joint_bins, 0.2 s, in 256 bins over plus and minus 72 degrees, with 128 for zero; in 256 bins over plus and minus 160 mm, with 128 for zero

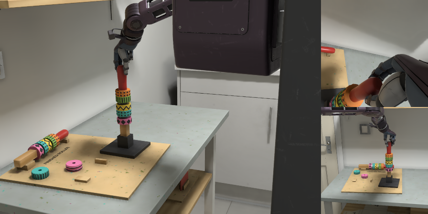R joints 90 61 -112 80 55 -49 71, 575 -414 283, 1 0 -100, 85 -53 1, 22, tips 8 22 104, 19 57 105, 5 55 105, -8 36 47, -18 35 42. Torso joints 877. Base. Camera -188 607 541, 50 -82 -29, -86 -51 -2

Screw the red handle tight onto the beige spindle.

128 126 129 127 128 123 134 20 129 128 128 128 128 128 128 128 128 128 128 128 128 128 128 128 128 128 128
